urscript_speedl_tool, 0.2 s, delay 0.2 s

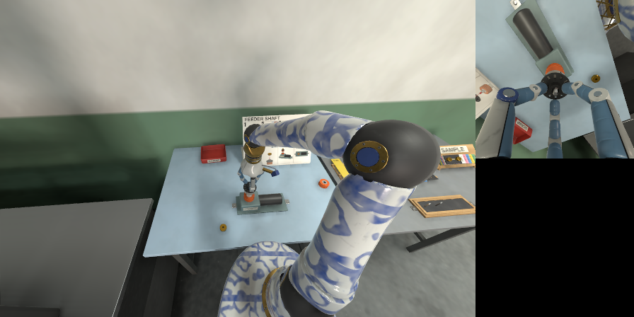R 54 560 404, -1 100 0, -84 -1 -54, 27, tips 0 -22 146, 19 11 145, -18 10 145. Base. Camera 744, 0 71 70, 100 0 0

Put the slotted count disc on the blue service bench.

speedl(in_tool([0.002, 0.002, 0.011, 0.00, 0.00, 0.00]), a=5)
rq_move(194)
set_thumb([0.000, 0.000, 0.000])
set_index([0.000, 0.000, 0.000])
set_middle([0.000, 0.000, 0.000])
set_base([0.000, 0.000, 0.00])
